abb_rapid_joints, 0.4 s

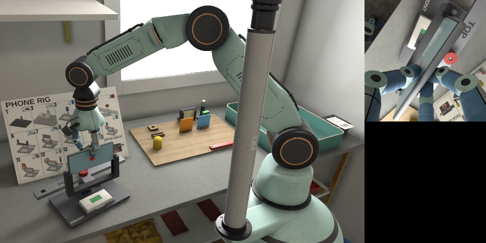R joints -55 35 84 -4 59 45, 322 464 225, -2 0 -100, 98 21 -2, 2, tips 0 -13 146, 5 5 146, -5 5 145. Torso joints 308. Base. Camera -467 620 772, 75 -45 -48, -47 -88 8
MoveAbsJ [-54.9,35.3,83.5,-4.3,59.0,45.0], vmax, fine, tool0;
g_MoveTo 2.2;
Set_thumb [0.0,-13.5,146.3];
Set_index [4.7,4.7,145.6];
Set_middle [-5.4,4.8,144.6];
Set_torso [308.4];
Set_base [0.0,0.0,0.0];

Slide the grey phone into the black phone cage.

MoveAbsJ [-54.9,35.5,83.7,-4.3,58.6,45.0], vmax, fine, tool0;
g_MoveTo 26.5;
Set_thumb [0.0,12.9,129.8];
Set_index [-22.8,-13.3,120.1];
Set_middle [22.1,-12.6,120.8];
Set_base [-0.2,0.0,0.0];
